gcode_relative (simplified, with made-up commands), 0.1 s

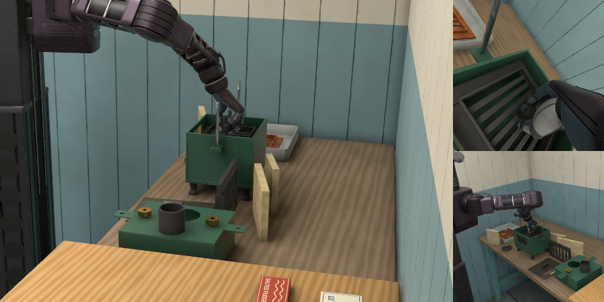R 496 -130 161, -19 -6 -98, 98 3 -19, 10, tips 12 27 104, 19 51 105, 4 49 106, -9 36 47, -18 35 43. Base. Camera 513 -1968 683, -1 95 -30, 100 2 3

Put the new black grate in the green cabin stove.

G91 G1 X1.2 Y0.4 Z-8.3 A-0.4 B0.6 C0.0 S0.0
